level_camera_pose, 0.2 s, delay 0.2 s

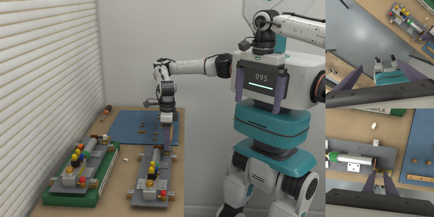R 16 618 1115, 0 100 0, 7 0 100, 29. L 303 340 891, 0 100 0, -65 0 76, 128. Base. Camera 664, 0 37 93, 100 0 0
R504655529500600500507500600029 L576585473500600500435500576128 B500500500

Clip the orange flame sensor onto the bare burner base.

R504645534500600500498500600029
